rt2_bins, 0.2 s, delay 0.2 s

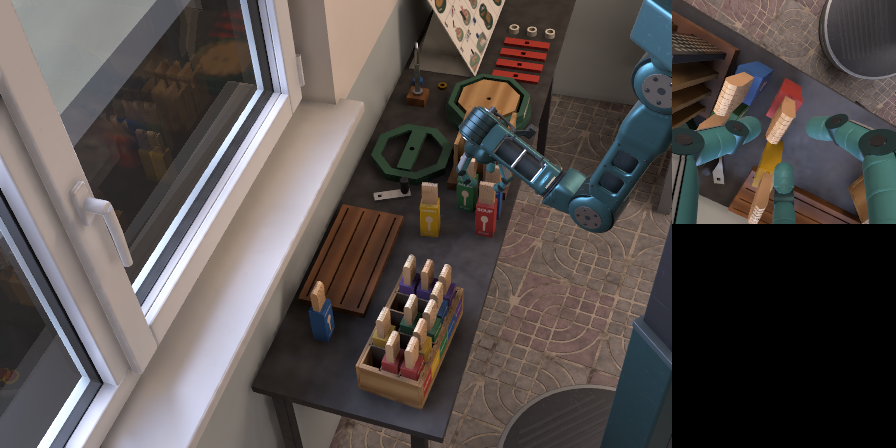R 435 95 182, 6 -6 -100, -70 71 -9, 45, tips 0 -31 153, 26 15 153, -26 15 152. Base. Camera -703 859 1527, 64 -23 -73, -42 -90 -9

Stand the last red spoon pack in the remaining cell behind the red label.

0 128 127 118 128 128 128 196 128 130 128 126 127 128 130 127 128 128 128 128
